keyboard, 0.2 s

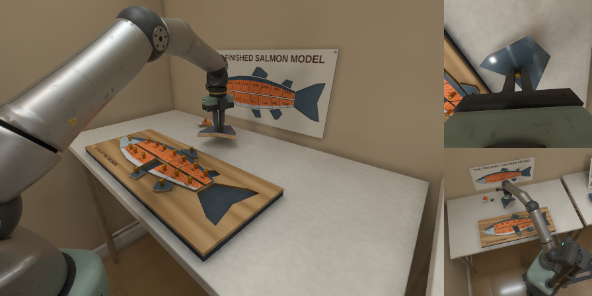R -17 281 812, 1 100 0, 87 -1 49, 12. Base. Camera 1172, -1 42 91, 100 2 0

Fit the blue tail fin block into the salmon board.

> d2 r19 s33 q5 x12
